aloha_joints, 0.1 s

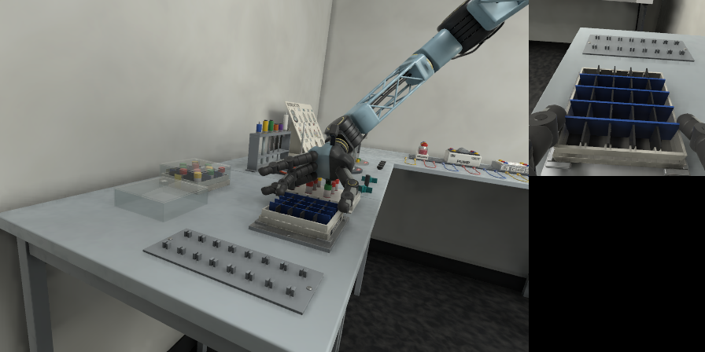R joints 69 100 42 100 -15 41 -37, 511 3 53, -2 90 -44, 100 2 1, 120, tips 0 -67 180, 30 126 156, 0 76 179, -30 127 155. Torso joints 788. Camera 352 608 235, 41 -88 -23, -89 -44 9
[1.208, 1.752, 0.738, 1.737, -0.270, 0.718, -0.648, 0.78, 0.000, -0.067, 0.180, 0.030, 0.126, 0.156, 0.000, 0.076, 0.179, -0.030, 0.127, 0.155, 0.788]

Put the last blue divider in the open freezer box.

[1.208, 1.753, 0.738, 1.737, -0.271, 0.715, -0.649, 0.69, 0.000, -0.064, 0.180, 0.030, 0.125, 0.156, 0.000, 0.071, 0.180, -0.030, 0.128, 0.154, 0.788]
